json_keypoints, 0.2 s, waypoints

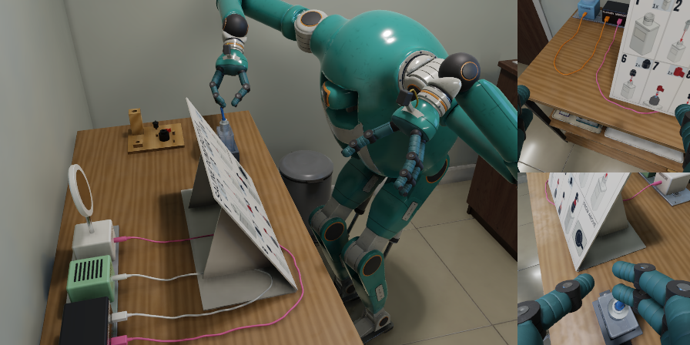R 438 -108 986, 44 64 -63, 83 -56 0, 16, tips 0 -17 146, 12 16 147, -12 15 146. L 393 435 1057, 79 4 -61, 3 -100 -3, 126, tips 0 75 145, 12 -74 147, -12 -74 147. Base. Camera 932 1006 1542, -39 -74 -55, -88 47 -2
{"right": {"points": [385.8, -185.5, 1061.4, 423.7, -98.4, 986.0, 453.2, -118.4, 986.1], "thumb": [0.0, -17.3, 145.6], "index": [11.5, 15.8, 146.6], "middle": [-11.5, 15.0, 146.0]}, "left": {"points": [297.2, 429.8, 1129.3, 394.5, 361.5, 1054.5, 390.5, 507.5, 1058.7], "thumb": [0.0, 75.1, 145.4], "index": [11.5, -74.1, 146.5], "middle": [-11.5, -74.1, 146.5]}, "base": [0.0, 0.0, 0.000]}

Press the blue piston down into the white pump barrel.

{"right": {"points": [385.3, -185.5, 1050.3, 422.9, -98.9, 974.0, 453.2, -119.8, 974.0], "thumb": [0.0, -17.6, 145.8], "index": [11.5, 16.1, 146.6], "middle": [-11.5, 17.0, 147.0]}, "left": {"points": [297.6, 429.6, 1129.0, 394.9, 361.3, 1054.2, 390.9, 507.3, 1058.3]}, "base": [-0.1, 0.0, 0.000]}
